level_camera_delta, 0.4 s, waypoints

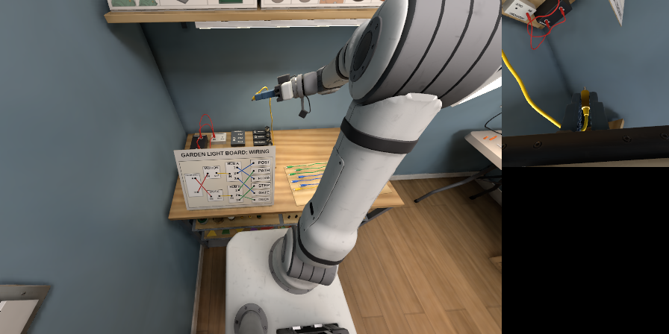R 30 330 558, -91 36 22, -34 -32 -89, 11. Base. Camera 772, 0 80 59, 100 0 0

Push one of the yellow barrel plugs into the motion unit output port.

R500501500500500500489 B500500500
